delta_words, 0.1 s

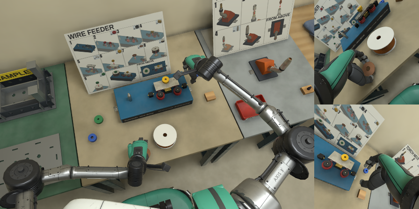R 111 813 502, 1 100 0, -24 0 97, 44, tips 15 17 124, 24 76 125, 6 76 126, -10 41 66, -22 39 59. L -84 963 212, 0 100 2, 5 2 -100, 46, tips 15 -16 124, 24 -78 125, 7 -77 125, -10 -41 58, -21 -41 53. Camera 986, -3 91 41, 100 3 0

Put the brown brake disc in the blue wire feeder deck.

R right 0 open 1t500500500i500500500m499501500r500499499l500500500 L left 1 up 30 away 1 tipaway 0 close 15t501493499i499504500m500504499r499499499l500499499
